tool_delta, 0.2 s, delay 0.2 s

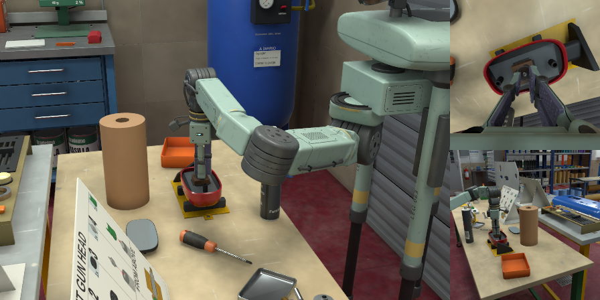R -57 594 1251, 0 100 0, 9 0 100, 15. Base. Camera 690, 0 39 92, 100 -1 0

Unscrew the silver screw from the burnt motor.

R501496500500500607499 B500500500
